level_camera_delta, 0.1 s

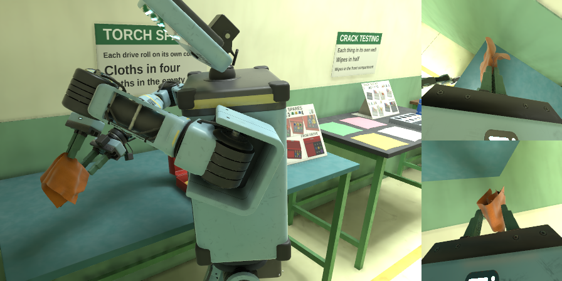R -378 445 982, -51 51 -69, 81 1 -58, 42. L -404 377 932, -33 80 -50, -83 1 56, 3. Base. Camera 665, 1 32 95, 100 -4 0

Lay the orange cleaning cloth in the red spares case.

R500500500500500500496 L500500500500500500497 B500500500
